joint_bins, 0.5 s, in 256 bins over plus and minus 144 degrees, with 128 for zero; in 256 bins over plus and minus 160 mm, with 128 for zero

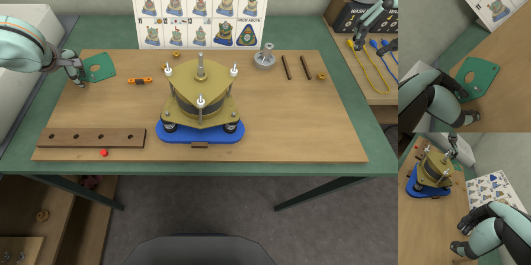R joints 112 102 -83 108 146 -73 -7, 495 -302 1026, 0 0 -100, 59 81 0, 21, tips 13 22 104, 20 56 105, 5 56 105. L joints 117 80 -120 106 74 -51 94, 597 330 848, 0 0 -100, -98 -21 0, 17, tips 13 -19 105, 13 -61 105, 5 -37 62. Torso joints 149. Base. Head 0 46. Camera 201 0 1240, 49 0 -87, 0 -100 0

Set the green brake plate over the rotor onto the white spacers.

128 128 128 128 128 128 128 67 128 128 128 128 128 128 128 128 128 131 111 126 113 150 105 162 105 128 130 128 128 126 128 128 128 128 127 128 128 128 128 128
